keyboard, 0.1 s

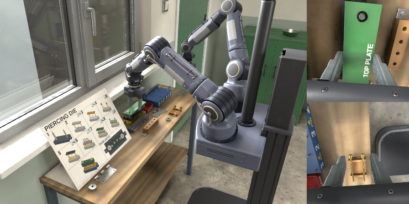R 202 690 1596, 0 100 0, 89 0 -46, 40. L -94 747 1369, 0 100 0, 89 0 -46, 48. Base. Camera 862, 0 46 89, 100 -1 0

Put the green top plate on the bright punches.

L> a1 f1 x10
